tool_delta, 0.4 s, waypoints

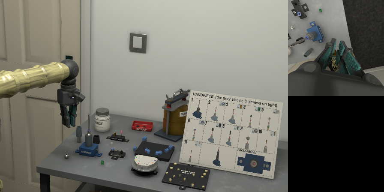R -285 701 1584, 0 100 0, -77 0 -64, 11. Base. Camera 896, 2 34 94, 100 -5 0

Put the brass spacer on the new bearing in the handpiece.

R498417428500500470497 B500500500
